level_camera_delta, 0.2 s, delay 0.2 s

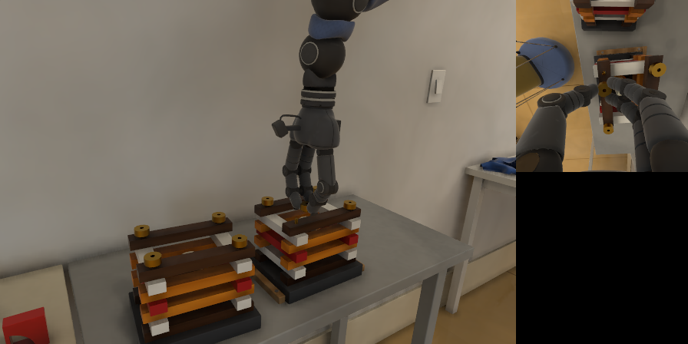R 102 260 633, -2 100 -2, -39 1 92, 11, tips 0 -17 175, 15 17 177, -15 17 177. Base. Camera 456, 1 31 95, 100 -2 0

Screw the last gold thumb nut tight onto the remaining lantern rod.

R482507491500500500489t500517493i500484493m500487495 B500500500
